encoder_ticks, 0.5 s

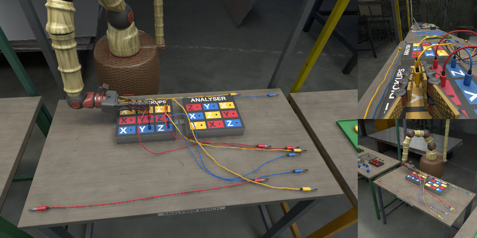R joints 23 27 42 100 66 85 9, 438 98 91, 1 99 -16, 100 0 0, 13. Torso joints 188. Base. Camera 1169 144 809, -66 10 -75, 11 99 3
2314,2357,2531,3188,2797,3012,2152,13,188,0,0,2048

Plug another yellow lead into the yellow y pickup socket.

2310,2370,2535,3177,2796,2985,2150,0,187,0,0,2048
